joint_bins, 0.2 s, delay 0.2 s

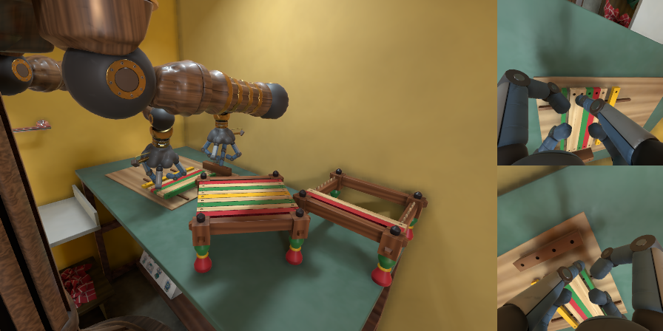R joints 14 82 -96 77 85 -81 -131, 743 45 88, -1 2 -100, -97 -25 0, 15, tips 0 0 179, 34 0 132, 0 34 132, -34 0 132. L joints 30 86 -111 135 73 -95 64, 423 113 86, 6 27 -96, -73 67 14, 15, tips 0 0 178, 34 0 132, 0 -34 132, -34 0 132. Torso joints 302. Base. Camera -152 -633 517, 81 47 -37, 51 -86 3

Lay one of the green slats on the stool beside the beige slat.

113 125 128 111 128 129 115 19 128 128 128 128 128 128 128 128 128 128 128 128 133 126 123 128 125 128 133 20 128 128 128 128 128 128 128 128 128 128 128 128 129 128 128 128
